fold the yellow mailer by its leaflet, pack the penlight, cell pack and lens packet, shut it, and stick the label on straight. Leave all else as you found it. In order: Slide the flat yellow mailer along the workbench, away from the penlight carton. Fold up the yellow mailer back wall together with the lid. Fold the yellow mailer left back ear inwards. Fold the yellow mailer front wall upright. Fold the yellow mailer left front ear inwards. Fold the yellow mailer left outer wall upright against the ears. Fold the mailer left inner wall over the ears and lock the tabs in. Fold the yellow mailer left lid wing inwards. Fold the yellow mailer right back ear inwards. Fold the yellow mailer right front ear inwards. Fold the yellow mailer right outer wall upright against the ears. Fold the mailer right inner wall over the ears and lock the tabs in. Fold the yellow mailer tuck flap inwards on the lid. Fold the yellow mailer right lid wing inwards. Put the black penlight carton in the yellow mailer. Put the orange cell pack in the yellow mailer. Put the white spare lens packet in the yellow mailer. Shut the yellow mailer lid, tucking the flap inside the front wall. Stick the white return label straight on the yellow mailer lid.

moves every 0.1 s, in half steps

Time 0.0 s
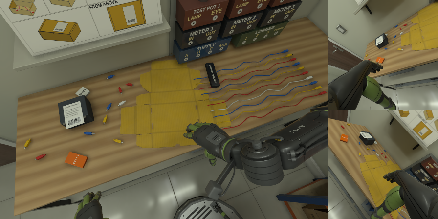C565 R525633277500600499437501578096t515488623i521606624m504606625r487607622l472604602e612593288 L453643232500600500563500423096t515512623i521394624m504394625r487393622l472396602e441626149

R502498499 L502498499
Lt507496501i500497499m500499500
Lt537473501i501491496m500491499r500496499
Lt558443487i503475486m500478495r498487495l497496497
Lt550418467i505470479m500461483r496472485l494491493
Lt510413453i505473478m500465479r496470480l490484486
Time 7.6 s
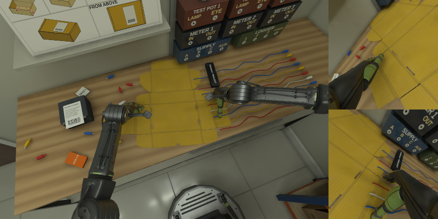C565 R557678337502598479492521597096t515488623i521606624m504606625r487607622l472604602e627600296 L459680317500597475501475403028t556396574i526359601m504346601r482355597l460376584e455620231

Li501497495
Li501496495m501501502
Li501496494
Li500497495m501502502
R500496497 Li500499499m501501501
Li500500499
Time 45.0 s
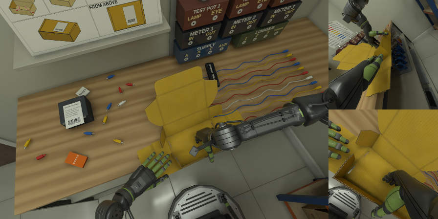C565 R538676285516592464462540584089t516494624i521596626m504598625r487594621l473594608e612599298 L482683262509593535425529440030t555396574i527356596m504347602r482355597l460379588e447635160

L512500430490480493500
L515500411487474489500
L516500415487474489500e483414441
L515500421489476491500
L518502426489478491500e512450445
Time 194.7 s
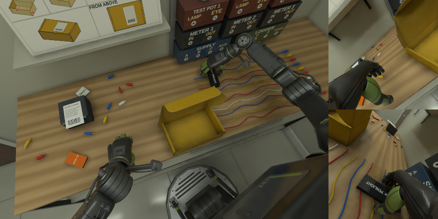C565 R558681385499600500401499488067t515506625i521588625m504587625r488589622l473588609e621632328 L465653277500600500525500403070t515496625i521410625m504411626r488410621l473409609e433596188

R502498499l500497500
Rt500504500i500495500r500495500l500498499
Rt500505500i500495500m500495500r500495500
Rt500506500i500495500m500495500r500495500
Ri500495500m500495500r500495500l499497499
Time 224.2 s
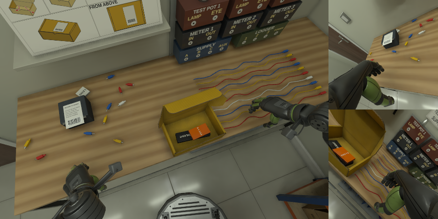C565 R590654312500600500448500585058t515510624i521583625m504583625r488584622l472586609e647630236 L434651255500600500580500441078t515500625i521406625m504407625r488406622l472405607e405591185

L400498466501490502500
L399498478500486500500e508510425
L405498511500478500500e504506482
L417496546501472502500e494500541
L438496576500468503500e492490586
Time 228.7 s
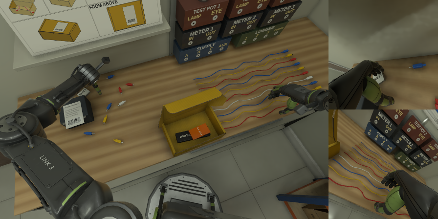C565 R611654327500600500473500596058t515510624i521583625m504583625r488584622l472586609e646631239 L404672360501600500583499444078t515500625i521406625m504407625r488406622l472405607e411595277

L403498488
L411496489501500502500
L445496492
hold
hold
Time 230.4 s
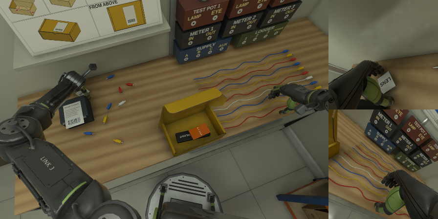C565 R611654328500600500473500596058t515510624i521583625m504583625r488584622l472586609e646630238 L391680359500600500582500442078t515500625i521406625m504407625r488406622l472405607e410598275

L503514498
L502506496
hold
Lm501500500
Lt499497499i500506500m501505500r500504500l500504502
L502502496
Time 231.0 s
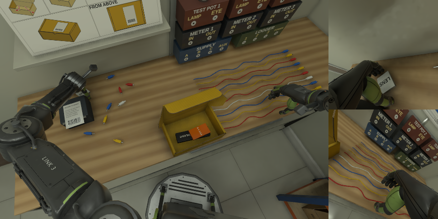C565 R612654327500600500473500596058t515510624i521583625m504583625r488584622l472586609e646630238 L391681359500600500582500443076t515499624i521409625m504407625r488408622l472407608e411598276

L502498496t500495500i500506500m500506501r500504500l500504502
Lt500494500i500506500r500504500l500507501
Lt500493500i500506500m500505500r500504500l500506501
Lt500495500i500506500m500505500r500504500l500503500
Lt500495500i500505500m500505500r500504500l500498499
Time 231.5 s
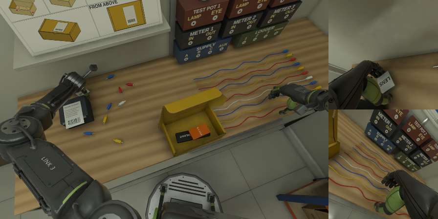C565 R611654327500600500473500596058t515510624i521583625m504583625r488584622l472586609e646630238 L391680359500600500582500442061t515492624i521417625m504413625r488414622l473418611e411598275

Lt500495500i500505500m500505500r499505500l499497498
Lt500495500i500505500m500505500r499505500l499496498
Lt500495500i500505500m500505500r500505500l499496498
Li500505500m500505500r500505500
Lt500500501i500505500m500505500r500505500l499492498
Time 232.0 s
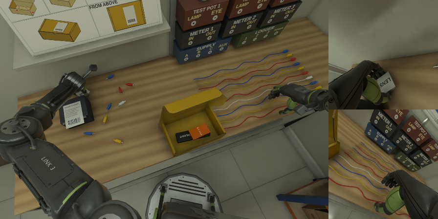C565 R611654327500600500473500596058t515510624i521583625m504583625r488584622l472586609e646630238 L391680359500600500582500442050t515487624i521422625m504421625r487422622l473417611e411598275

Lt500501500i499500500m500505500r500505500
Li500499500m500505500r500506500
Li500501500m500499500r500501500
Lt500491500i500504500m500499500r500501500
Lt501484498i500507499m500502499r500503499
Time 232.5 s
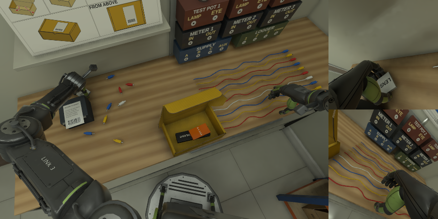C565 R611654327500600500473500596058t515510624i521583625m504583625r488584622l472586609e646630238 L391680359500600500582500442049t515487624i521423625m504423625r487425622l472410609e411598275

Lt501481497i500510498m500504499l500501500
hold
Lt500482498i500511499m500505500
L502498499l500502500
Lm500505499
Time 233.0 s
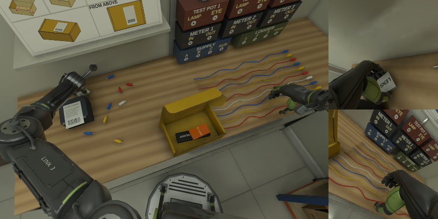C565 R611654327500600500473500596058t515510624i521583625m504583625r488584622l472586609e646630238 L391680359500600500582500442046t516486625i521424625m504424625r487426622l472413609e411598275

Lt500482497
hold
Lm500504499l500502500
hold
L500498497
L500494497
L502484499t499482497r501503499l500502500
L504464499
L512450499
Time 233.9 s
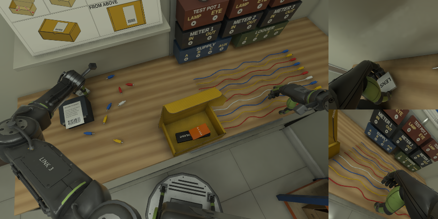C565 R611654328500600500473500596058t515510624i521583625m504583625r488584622l472586609e646630238 L391678359500600500582500442046t516486624i521424626m504424625r487426622l472416609e410597274

L548462503
L588480506i499510498r500503500l500501500
L609494509
L607494505e522496531
L594478490l500502500e512488516
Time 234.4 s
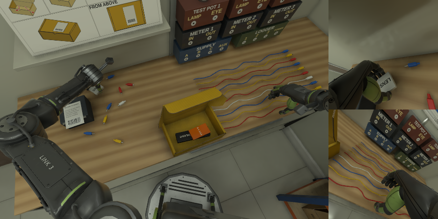C565 R611654327500600500473500596058t515510624i521583625m504583625r488584622l472586609e646630238 L413672361500600500582500442046t515486624i521424625m504424625r487425622l472418609e412595278

L576458473e498484501
L553438450
L530428435
L506442429r501504499l500502500
L493466431
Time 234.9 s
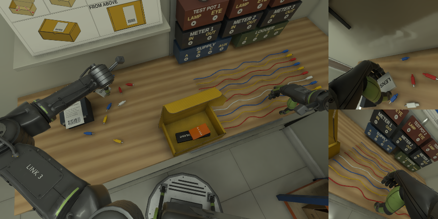C565 R611654327500600500473500596058t515510624i521583625m504583625r488584622l472586609e646631239 L426658349500600501582501442046t515486624i521424625m504424625r487425622l472419609e406591269

L487476433
L488478438
L494484460t500482497r500503500l500502500
L498492484
L500498497
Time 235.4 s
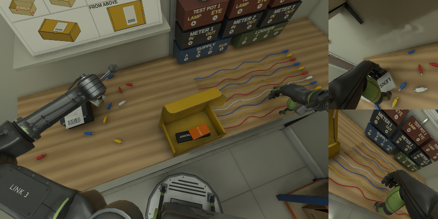C565 R611654327500600500473500596058t515510624i521583625m504583625r488584622l472586609e646631239 L423653335500600500582500442046t515486624i521424625m504424625r487425622l472422609e401591258

hold
Lr500504499l500502500
hold
B500498503
B498494513
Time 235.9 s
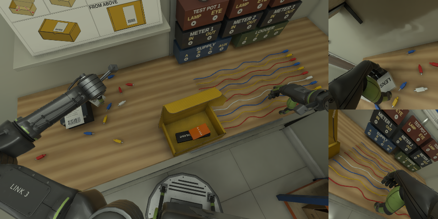C565 R611654328500600500472500596058t515510624i521583625m504583625r488584622l472586609e646631239 L423654335500600500582500442046t515486624i521424625m504424625r487426622l472425609e401591258

Ll500502500 B496487526
B495480540
B494474551
B493469560
B493465567
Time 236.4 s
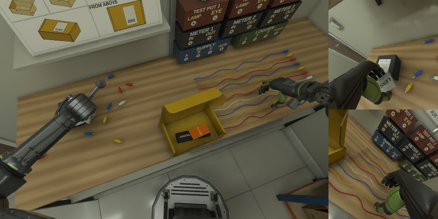C565 R604654334500600500459500591058t515510624i521583625m504583625r488584622l472586609e652631253 L416653315500600500589500454046t515486624i521424625m504424625r487426622l472426609e407591232

B493464572
B493463573
B492464571
B493466567
B494470560
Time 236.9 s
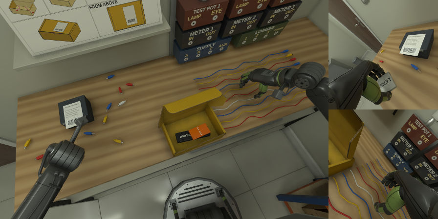C565 R585654344500600500434500575058t515510624i521583625m504583625r488584622l472586609e654631279 L412653271500600500598500482046t515486624i521424625m504424625r487426622l472426609e424591193

B494475550
B495480539
B497486527
B498494513
hold
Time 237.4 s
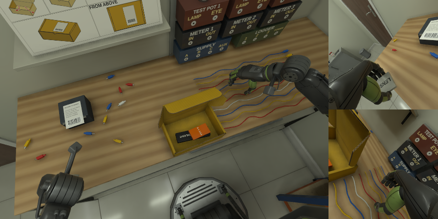C565 R577654347500600500425500566058t515510624i521583625m504583625r488584622l472586609e653631292 L414653252500600500600500496046t515486624i521424625m504424625r487426622l472426609e437591175

hold
hold
hold
hold
L545498512500512500500
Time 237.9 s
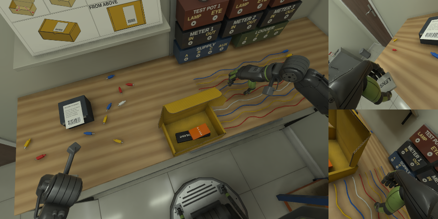C565 R576654347500600500425500566058t515510624i521583625m504583625r488584622l472586609e653631291 L413653252500600500600500495046t515486624i521424625m504424625r487426622l472426609e437591175

L585500526500526500500
L600500530500530500500
L600500530500528500500
L600502530500528500500
L597502529500530500500e494498546
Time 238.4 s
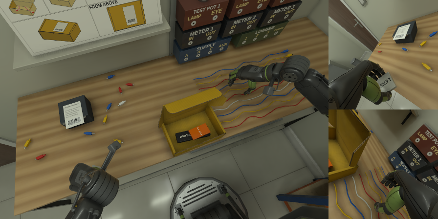C565 R576654347500600500425500566058t515510624i521583625m504583625r488584622l472586609e653631291 L439654260499600500595500470046t515486624i521424625m504424625r487426622l472426609e435592183

L597502529502530499500e494496553
L598500528500530497500e498496560
L598500528499530498500e501500568
L597500529500528500500e503500577
L597502529500528500500e508500580
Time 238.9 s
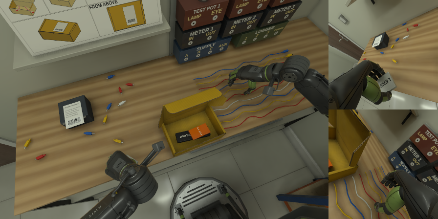C565 R576654347500600500425500566058t515510624i521583625m504583625r488584622l472586609e653631291 L466655269499600500583500444046t515486624i521424625m504424625r487426622l472426609e435591200

L597502529502530499500
L598502528500530497500
L598500528499528498500
L598500528500530500500e536500592
L597502529500530500500
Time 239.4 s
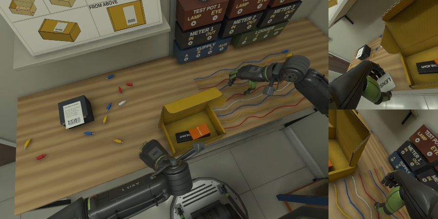C565 R576654347500600500425500566058t515510624i521583625m504583625r488584622l472586609e653631291 L493656278500600500564500423046t515486624i521424625m504424625r487426622l472426609e442592225

L596502528502528499500
L596502528502528499500
L596500528500530500500e556502576
L589500525499528498500e552498563
L555500515500516497500
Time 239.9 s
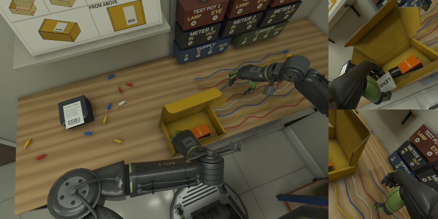C565 R576654347500600500425500566058t515510624i521583625m504583625r488584622l472586609e653631291 L519657286500600499541500409046t515486624i521424625m504424625r487426622l472426609e456594246

L517498503502506499500
hold
hold
hold
hold
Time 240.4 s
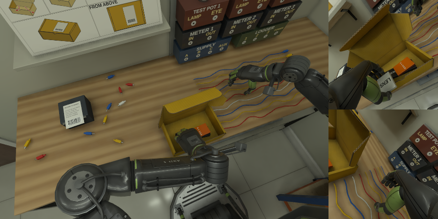C565 R576654347500600500425500566058t515510624i521583625m504583625r488584622l472586609e653631291 L521657287500600500538500408046t515486624i521424625m504424625r487426622l472426609e457594247

L499500498
L496500498
hold
hold
hold
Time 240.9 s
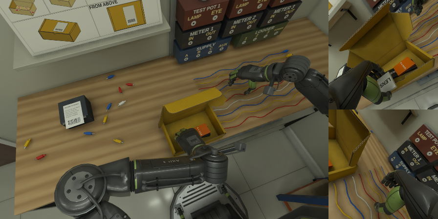C565 R576654347500600500425500566058t515510624i521583625m504583625r488584622l472586609e653631291 L521657287500600500538500408046t515486624i521424625m504424625r487426622l472426609e457594247

L485510530
L472524561500502500500
L472538557
L481550538t499482497i500509499r501503500l500501500e504520502
L489554520
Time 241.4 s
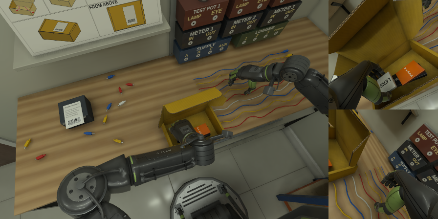C565 R576654347500600500425500566058t515510624i521583625m504583625r488584622l472586609e653631291 L516666298500600499538499407046t515486624i521424625m504424625r487426622l472427609e457598246

L496550508
L498538501
L499526498
L499512498
hold
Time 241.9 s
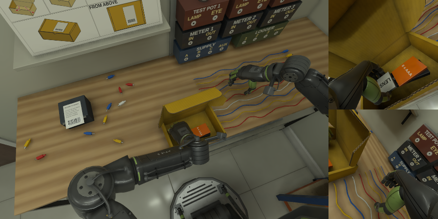C565 R576654347500600500425500566058t515510624i521583625m504583625r488584622l472586609e653631291 L515675300500600500537500407046t514486624i521424625m504424625r487425622l472427609e458603246

hold
Lt500486498i500507499m500503500
L499504496t500495500i500502500m500501500r500501500
Lt500501500i500499500m500499500r500499500l500499500
Lt500503500i500496500m500496500r500496500l500496500
Lt500504500i500495500m500495500r500494500l500494500
Lt500509500i500489500m500488500r500486499l500484500
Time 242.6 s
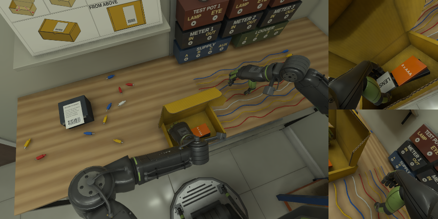C565 R576654347500600500425500566058t515510624i521583625m504583625r488584622l472586609e653631291 L515675300500600500538500407053t514489624i521420626m504421625r487422622l472424609e458604246

Lt500506500i500491500r500489499
Li500495500m500494500r500494499l501492499
L499494498t501500500
L499478498l500499500
L499460496
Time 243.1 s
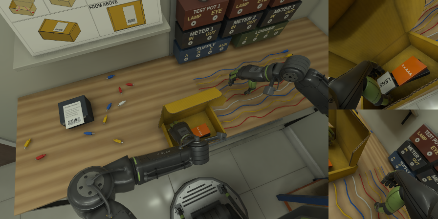C565 R576654347500600500425500566058t515510624i521583625m504583625r488584622l472586609e653631291 L515674300500600500538500407068t515495624i521412626m503412625r487412621l473410609e458603246

L504436488e492460499
L509422471e490454497
L521434446e494464499
L526458430e502482503
L517478451
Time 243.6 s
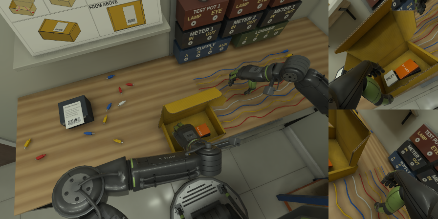C565 R576654347500600500425500566058t515510624i521583625m504583625r488584622l472586609e653631291 L519658289500600500537500407068t515495624i521412626m503412625r487412621l472409609e456594246

L504494482
hold
hold
L500498497
Le495530493
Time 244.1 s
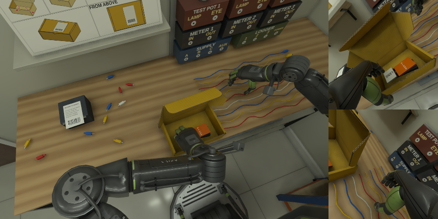C565 R576654347500600500425500566058t515510624i521583625m504583625r488584622l472586609e653631291 L520657287500600500537500407068t515495624i521412626m503412625r487412621l472409609e456594246

L500498497e494556487
Le497564485
Le500566483
Le504566482
L502498499e506564484
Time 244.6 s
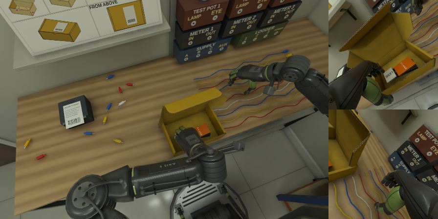C565 R576654347500600500425500566058t515510624i521583625m504583625r488584622l472586609e653630291 L520657287500600500537500407068t515495624i521412626m503412625r487412621l472409609e456611242

L502498499502500499500e510564483
Le510548486
hold
hold
hold
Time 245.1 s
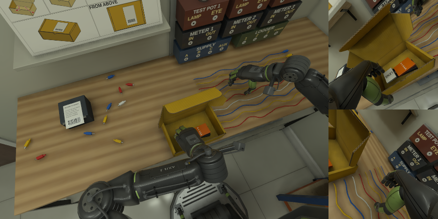C565 R576654347500600500425500566058t515510624i521583625m504583625r488584622l472586609e653631291 L520657287500600500537500407068t515495624i521412626m503412625r487412621l472409609e458620239

R493492497490500510500t500506500i500495500m500495500r500495500l500494500 L459484487502504486500t500493500i500506500m501507501r500508500l500507500
R486484498478500518500 L419470476502508472500t500488500i500511500m501512501r500512500l500512500
R480480497475498520500i500495500m500495500r500495500l500494500 L402464469503510466500t500488500i500511500m500512500r500512500l500511500
R480482497475498520500t500504500i500495500m500495500r500495500l500496500 L403464471505510465500t500497500i500501500m500501500r500504500l500504500
R485486496473500521500t500499500i500500501m500499500 L407464473506510467500t501485498i500508499m500504499r500503500l500502500
